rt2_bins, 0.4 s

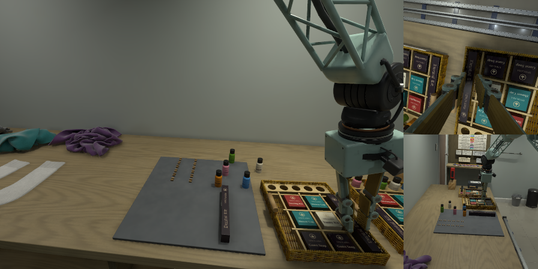R 430 -926 56, 1 -23 -97, -7 97 -23, 26. Base. Camera 7 -571 442, 92 9 -39, 10 -99 2

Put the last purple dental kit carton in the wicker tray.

0 128 133 157 129 128 127 218 128 128 128
